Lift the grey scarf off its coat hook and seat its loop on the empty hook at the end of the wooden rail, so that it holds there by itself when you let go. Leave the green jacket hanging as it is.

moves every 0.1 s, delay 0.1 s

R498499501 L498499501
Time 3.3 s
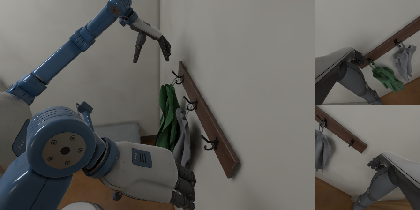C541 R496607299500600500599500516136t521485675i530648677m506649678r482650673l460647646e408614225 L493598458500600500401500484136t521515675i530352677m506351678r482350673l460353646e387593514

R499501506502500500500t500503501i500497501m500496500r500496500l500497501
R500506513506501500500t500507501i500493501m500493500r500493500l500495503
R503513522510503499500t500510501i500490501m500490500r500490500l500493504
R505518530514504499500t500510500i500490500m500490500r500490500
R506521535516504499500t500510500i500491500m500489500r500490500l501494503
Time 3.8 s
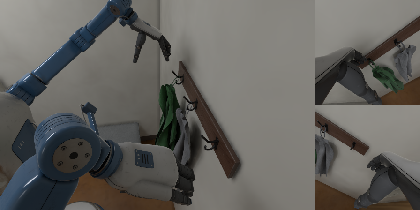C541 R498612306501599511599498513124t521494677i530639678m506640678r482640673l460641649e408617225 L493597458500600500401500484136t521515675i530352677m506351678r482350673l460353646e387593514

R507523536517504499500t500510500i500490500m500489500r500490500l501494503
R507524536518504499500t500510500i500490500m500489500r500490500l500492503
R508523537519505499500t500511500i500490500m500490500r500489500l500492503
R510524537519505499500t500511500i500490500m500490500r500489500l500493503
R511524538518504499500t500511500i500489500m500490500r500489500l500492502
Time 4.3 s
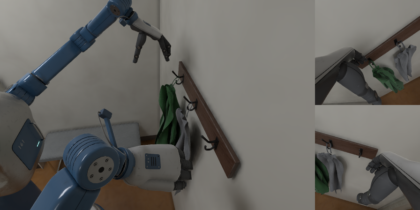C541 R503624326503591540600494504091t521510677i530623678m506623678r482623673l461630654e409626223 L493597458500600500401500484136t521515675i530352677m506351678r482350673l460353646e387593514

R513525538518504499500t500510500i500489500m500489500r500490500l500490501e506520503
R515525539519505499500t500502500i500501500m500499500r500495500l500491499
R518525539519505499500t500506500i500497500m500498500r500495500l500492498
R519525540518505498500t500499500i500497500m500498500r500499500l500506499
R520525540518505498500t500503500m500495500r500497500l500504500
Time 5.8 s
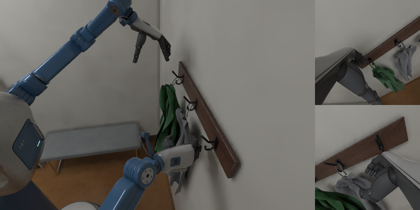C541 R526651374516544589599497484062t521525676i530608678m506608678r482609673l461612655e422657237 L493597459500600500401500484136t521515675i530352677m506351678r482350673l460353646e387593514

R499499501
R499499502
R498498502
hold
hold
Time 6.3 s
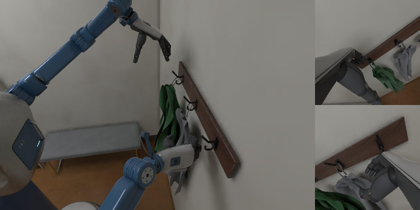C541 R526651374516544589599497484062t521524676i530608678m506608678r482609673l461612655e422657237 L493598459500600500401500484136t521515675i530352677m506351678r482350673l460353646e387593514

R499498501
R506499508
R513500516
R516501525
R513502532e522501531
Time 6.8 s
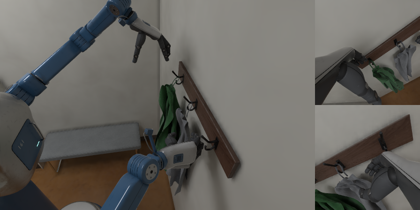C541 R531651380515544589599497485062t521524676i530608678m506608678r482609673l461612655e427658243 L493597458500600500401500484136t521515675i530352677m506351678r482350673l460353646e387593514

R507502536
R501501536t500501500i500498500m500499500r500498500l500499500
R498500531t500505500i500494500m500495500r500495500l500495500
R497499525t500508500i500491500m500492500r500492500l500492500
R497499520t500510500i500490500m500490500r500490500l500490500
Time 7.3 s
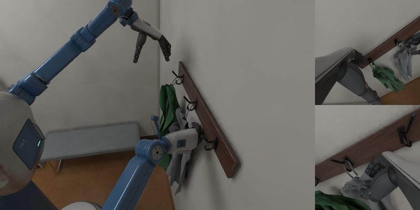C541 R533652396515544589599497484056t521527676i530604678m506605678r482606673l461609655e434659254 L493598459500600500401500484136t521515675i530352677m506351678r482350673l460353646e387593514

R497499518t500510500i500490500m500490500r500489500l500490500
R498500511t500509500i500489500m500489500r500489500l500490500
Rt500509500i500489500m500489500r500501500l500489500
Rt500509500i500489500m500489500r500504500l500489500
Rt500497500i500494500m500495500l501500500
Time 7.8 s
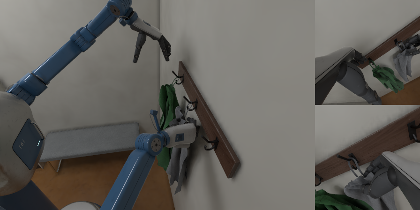C541 R533652402516544589599497484027t522539677i530587678m506588678r482595673l460593655e436660260 L493598459500600500401500484136t521515675i530352677m506351678r482350673l460353646e387593514

Rt500506498i500497499m500499499r500499500l501498500
R498499499500500500500t501519495i500494497m500498498r500497499l500498499
Rt502529491i499489495m500495497r500496499l500498499
Rt503531490i499488495m500492497r500496499l500498499
Ri499487495m500491497
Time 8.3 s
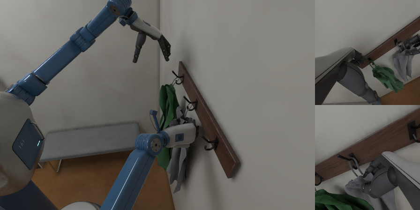C541 R533652402515544589599497484021t522542676i529581677m505587678r482593672l461590655e436660260 L493597459500600500401500484136t521515675i530352677m506351678r482350673l460353646e387593514

Rr500498500l500499500
R496496498500500504500r500498500 L498499499
R491492497499500511500m501491497
R487487497498501517500
R484485497497500519500t502528491r500498500l501498500
R482482498497499516500
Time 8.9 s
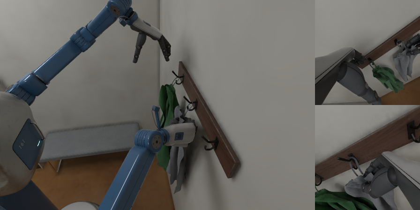C541 R529650401508547588598513483020t522542676i529582677m506587678r482592672l461590655e438652261 L493598459500600500401500484136t521515675i530352677m506351678r482350673l460353646e387593514

R481479498498499511500
R481475497499499507500i499486495r500498499
R481473496
R480472496500500502500
R479473496
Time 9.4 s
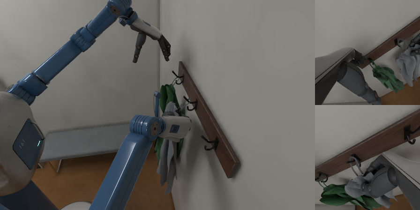C541 R520639400501550586595528483020t522543676i529583677m506586678r482590672l462589655e438644260 L493598459500600500401500484136t521515675i530352677m506351678r482350673l460353646e387593514

R473477495
R464487494
R465495484500499500500e489497479
R477498467e483500471
R491497452 L498498498
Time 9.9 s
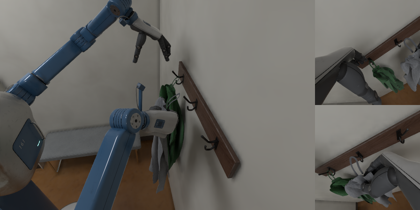C541 R505632394501551586594528482020t522543676i529583678m506586678r482590671l462589655e432641250 L493598459500600499401499484136t521515675i530352677m506351678r482350673l460353646e387593514

R501499445
R507499443
R508500443
R507499444
R506498445t500527491i500484494m500491496l499499500
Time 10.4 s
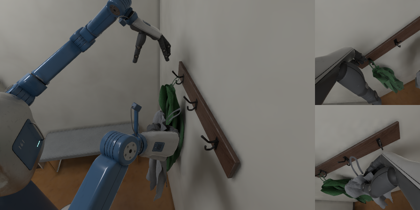C541 R507632369500551586594528483020t522543676i529583678m506586678r482590671l462589655e422643235 L493597458500600500401500484136t521515675i530352677m506351678r482350673l460353646e387593514

R506498450
R507498458
R510498467
R511499476l501498500e498498498
R509499485 L499500502
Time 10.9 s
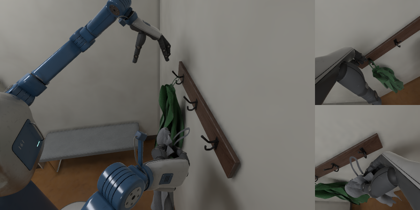C541 R513632342500551586595528484020t522543676i530582677m505586678r482590671l461588655e410644223 L493597458500600500401500484136t521515675i530352677m506351678r482350673l460353646e387593514

hold
R499498501
R497498502
hold
hold
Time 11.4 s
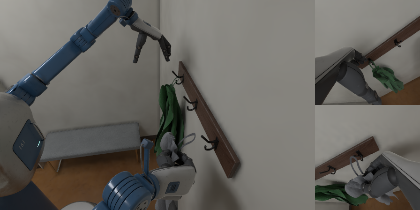C541 R515632340500551586594528484020t522543676i530582677m505586677r482590671l462587655e410644223 L493598458500600500401500484136t521515675i530352677m506351678r482350673l460353646e387593514

Rt499527491
R497498501
hold
hold
hold
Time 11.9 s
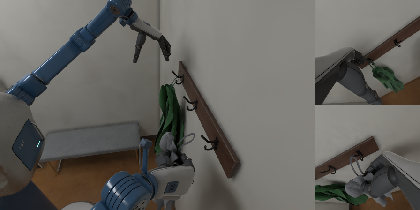C541 R514632340500551586594528483020t522543676i530582677m505586677r482590671l461587655e410644223 L493597458500600500401500484136t521515675i530352677m506351678r482350673l460353646e387593514

hold
R506497503500497500500
R516497505500494500500
R524498507500495501500
R526501507t498527491i499485495
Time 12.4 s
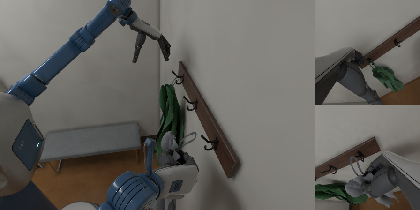C541 R517632340496551586595528488020t522543676i530582677m505586677r482589671l462587655e413644226 L493597458500600500401500484136t521515675i530352677m506351678r482350673l460353646e387593514

R523507506500499500500
R518512504
R511516502501501499500
R506518501
R503517500
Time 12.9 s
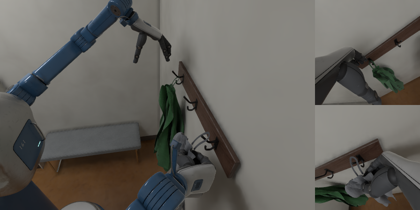C541 R530638343493551586595529491020t522543676i529582678m505586677r482589671l462587655e420647233 L493598459500600500401500484136t521515675i530352677m506351678r482350673l460353646e387593514

R502514501
R502513501
R502513502
hold
R499501501
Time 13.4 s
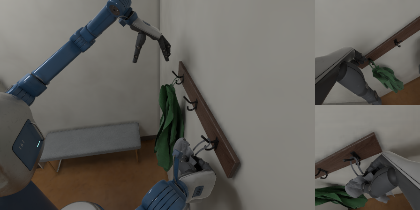C541 R532646343494550586595529490020t522543676i529582678m505586677r482589671l461587655e419650233 L493597458500600500401500484136t521515675i530352677m506351678r482350673l460353646e387593514

hold
hold
Rt497527491i500485494m501492497
hold
Rt498514496i500492497m501496498
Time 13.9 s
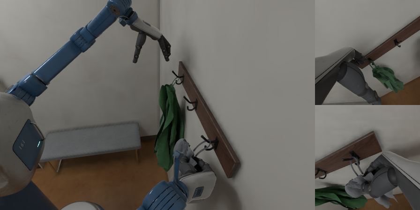C541 R532646343494550586595529490020t522543676i530582678m505586677r482589671l462587655e419650233 L493597458500600500401500484136t521515675i530352677m506351678r482350673l460353646e387593514

Rt501500500i499500500m499500500l500499500
Rt500499500i499501500m499500500r500501500l500501500
Rm500501500
R497498501i500501500m500501500r500502500l500502500
Rt500500499i500501500m500501500r500502500l500502500
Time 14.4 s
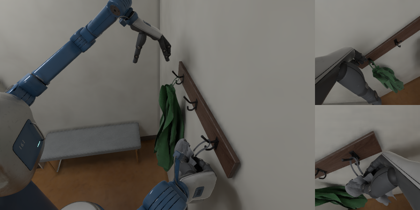C541 R532647343494550586595529490024t522540677i529584678m505587678r482590671l462588655e419650233 L493598458500600500401500484136t521515675i530352677m506351678r482350673l460353646e387593514

Rt500498500i500502500m500502500r500502500l500503500
Rt500498500i500502500r500501500l500502500
R501501501500500496500t500497500i500503500m500504499r500502500l500503500
R506504501501500489500t500495500i500511499m501508499r500506501l500509500
R510508501502500483500t500492500i501513500m501510500r500510501l500512500
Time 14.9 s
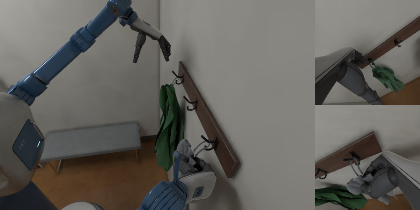C541 R533647343496550586596525490031t522538676i529588678m505592677r482593671l462592655e418652232 L493597458500600500401500484136t521515675i530352677m506351678r482350673l460353646e387593514

R511509500503500481500t500490500i501513500m501510500r500512501l499513500
R510508496503500483500t500492501i500509501m500508501r500510500l499509500
R508505490503501487500t500496500i500505500r500505500
R505502480502501492500r500501500l500502500
R500500470t500501500r500499500
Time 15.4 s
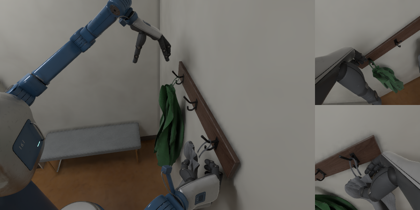C541 R540651340509546588600497491056t522527677i530605678m506605678r482607672l461608655e414659228 L493598458500600500401500484136t521515675i530352677m506351678r482350673l460353646e387593514

R496498462
R492497458r500499500e485498487
R483496458
R470496463
R458498470
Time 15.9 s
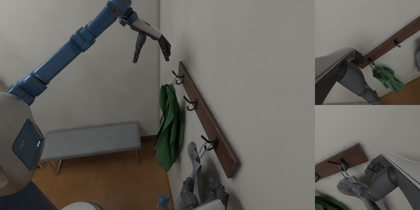C541 R537650321511545589599495490056t522528677i530605678m506605678r482606672l461608655e405658220 L493597458500600500401500484136t521515675i530352677m506351678r482350673l460353646e387593514

R452497476
R456496482
R466497488
R479499494
R491499499
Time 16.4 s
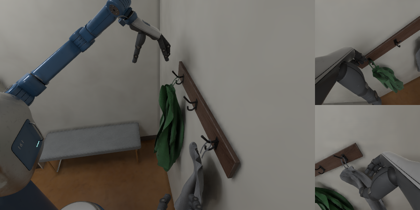C541 R517650308512545588599495489056t522528677i530605678m506605678r482606672l461608655e383653206 L492597458500600500401500484136t521515675i530352677m506351678r482350673l460353646e387593514

hold
hold
hold
hold
hold
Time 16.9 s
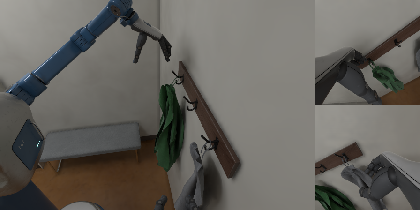C541 R515650308510545588599496490056t522528677i530605678m506605678r482606672l461608655e382652205 L494598458499600500401499484136t521515675i530352677m506351678r482350673l460353646e387593514

hold
hold
hold
hold
hold
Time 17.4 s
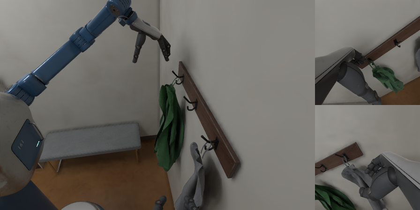C541 R515650308510545588599496490056t522528677i530605678m506605678r482606672l461608655e382652205 L493597458500600500401500484136t521515675i530352677m506351678r482350673l460353646e387593514

hold
hold
hold
hold
hold
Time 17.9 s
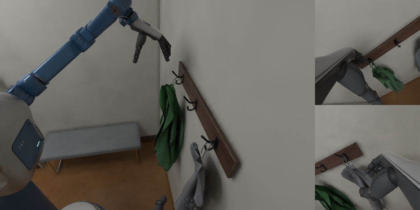C541 R515650307510545589599496490056t522528677i530605678m506605678r482606672l461608655e381652205 L493597458500600500401500484136t521515675i530352677m506351678r482350673l460353646e387593514

done
